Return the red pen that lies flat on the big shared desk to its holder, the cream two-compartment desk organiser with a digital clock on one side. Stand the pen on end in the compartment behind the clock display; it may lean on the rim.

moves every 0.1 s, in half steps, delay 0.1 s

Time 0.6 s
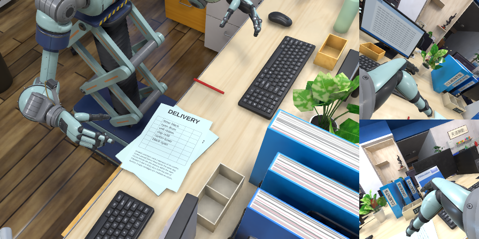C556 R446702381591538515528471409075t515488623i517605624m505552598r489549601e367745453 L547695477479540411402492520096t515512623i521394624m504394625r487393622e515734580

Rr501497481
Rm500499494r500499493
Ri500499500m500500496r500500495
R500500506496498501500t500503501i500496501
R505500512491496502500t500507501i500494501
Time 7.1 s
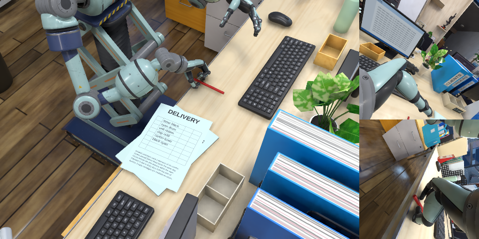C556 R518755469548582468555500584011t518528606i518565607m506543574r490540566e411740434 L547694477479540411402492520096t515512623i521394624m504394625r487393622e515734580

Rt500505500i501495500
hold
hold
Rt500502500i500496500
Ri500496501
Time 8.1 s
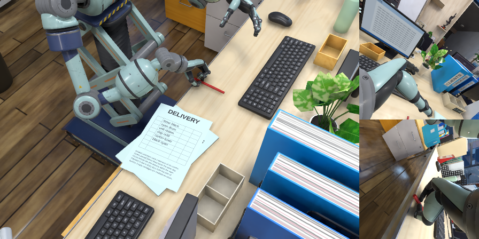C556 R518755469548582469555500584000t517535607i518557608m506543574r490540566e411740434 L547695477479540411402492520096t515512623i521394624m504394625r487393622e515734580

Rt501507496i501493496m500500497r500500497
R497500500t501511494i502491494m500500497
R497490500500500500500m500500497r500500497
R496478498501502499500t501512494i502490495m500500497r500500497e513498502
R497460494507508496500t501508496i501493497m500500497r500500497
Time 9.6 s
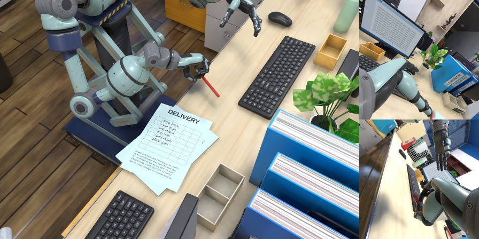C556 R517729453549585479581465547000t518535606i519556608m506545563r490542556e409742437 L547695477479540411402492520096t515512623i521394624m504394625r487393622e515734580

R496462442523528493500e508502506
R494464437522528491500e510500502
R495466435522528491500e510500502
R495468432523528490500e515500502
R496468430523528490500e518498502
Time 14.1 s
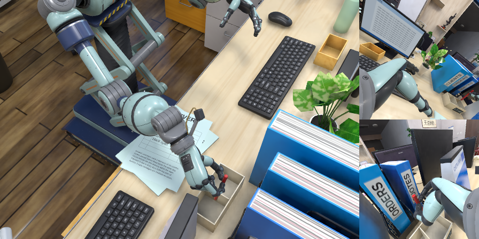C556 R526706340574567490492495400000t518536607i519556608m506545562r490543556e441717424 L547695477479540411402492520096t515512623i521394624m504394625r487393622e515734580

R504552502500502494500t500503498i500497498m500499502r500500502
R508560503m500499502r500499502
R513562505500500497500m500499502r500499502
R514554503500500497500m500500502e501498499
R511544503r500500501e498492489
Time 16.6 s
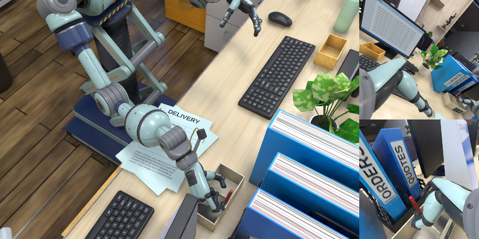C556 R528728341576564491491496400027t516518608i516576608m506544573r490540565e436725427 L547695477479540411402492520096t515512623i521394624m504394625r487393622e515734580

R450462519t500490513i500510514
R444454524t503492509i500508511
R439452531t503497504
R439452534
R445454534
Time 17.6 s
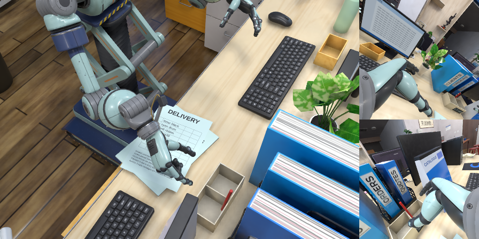C556 R503708354576564490491496400049t515503625i515590625m506544574r490540566e423733429 L547695477479540411402492520096t515512623i521394624m504394625r487393622e515734580

hold
R497498503
hold
hold
hold
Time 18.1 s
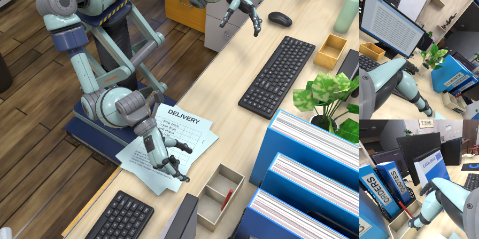C556 R502707355576564491491496400049t515503625i515590625m506544574r490540566e422733429 L547695477479540411402492520096t515512623i521394624m504394625r487393622e515734580

hold
hold
hold
hold
hold
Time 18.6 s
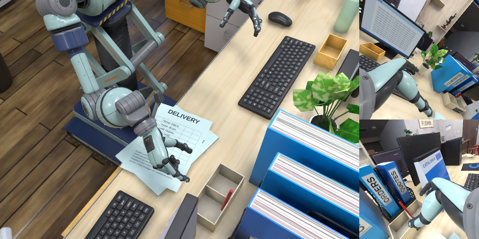C556 R502707355576564491491496400049t515503625i515590625m506544574r490540566e422733429 L547695477479540411402492520096t515512623i521394624m504394625r487393622e515734580

done
